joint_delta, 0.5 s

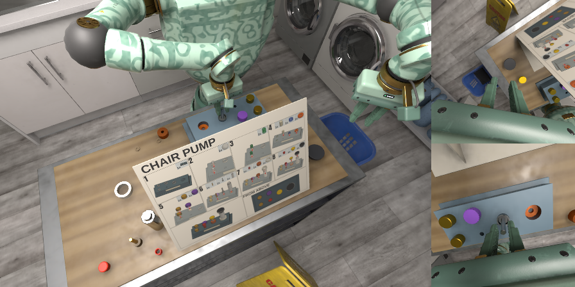R joints 114 21 -111 122 119 -83 109, 359 -57 108, 0 0 -100, 20 -98 0, 20. L joints 105 33 -77 73 142 -136 58, 571 232 255, 0 -1 -100, -55 -84 1, 24. Torso joints 319. Base. Camera 817 -162 729, -48 8 -87, 22 98 -3

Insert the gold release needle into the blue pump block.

R520502509502528492497501 B500500500
